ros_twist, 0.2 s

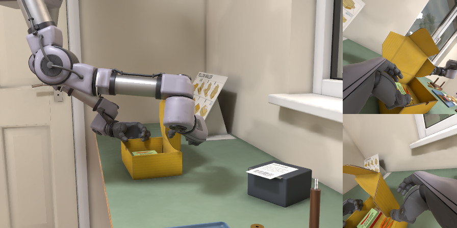R 456 -102 934, -41 74 -53, 87 48 0, 45, tips 15 17 124, 23 77 126, 5 77 125, -11 40 66, -27 38 59. L 301 95 879, 22 -94 -25, -97 -18 -16, 44, tips 20 -17 124, 23 -76 125, 5 -76 125, -11 -40 66, -27 -37 60. Base. Camera 431 -1254 1180, 0 99 -16, 100 0 -1

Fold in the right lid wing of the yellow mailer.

right_twist: {linear: {x: -0.030, y: 0.080, z: 0.021}, angular: {x: 0.00, y: -0.01, z: 0.00}}
right_gripper: {position: 0.040}
right_thumb: {thumb_x: -0.001, thumb_y: 0.014, thumb_z: 0.000}
right_index: {index_x: -0.002, index_y: -0.019, index_z: 0.002}
right_middle: {middle_x: 0.000, middle_y: -0.018, middle_z: 0.000}
right_ring: {ring_x: 0.000, ring_y: 0.000, ring_z: 0.000}
right_little: {little_x: 0.000, little_y: 0.000, little_z: 0.000}
left_twist: {linear: {x: 0.000, y: 0.000, z: 0.000}, angular: {x: 0.00, y: 0.00, z: 0.00}}
left_gripper: {position: 0.049}
left_thumb: {thumb_x: 0.000, thumb_y: 0.000, thumb_z: 0.000}
left_index: {index_x: 0.000, index_y: 0.000, index_z: 0.000}
left_middle: {middle_x: 0.000, middle_y: 0.000, middle_z: 0.000}
left_ring: {ring_x: 0.000, ring_y: 0.000, ring_z: 0.000}
left_little: {little_x: 0.000, little_y: 0.000, little_z: 0.000}
cmd_vel: {linear: {x: 0.000, y: 0.000}, angular: {z: 0.00}}
